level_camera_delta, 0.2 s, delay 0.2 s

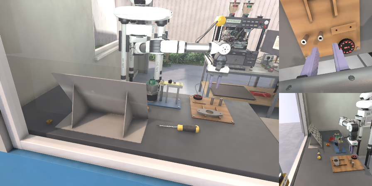R 462 383 951, -1 100 1, -98 -1 20, 28. Base. Camera 517, 2 43 90, 100 -4 0

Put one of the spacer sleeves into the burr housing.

R514545497499500499500
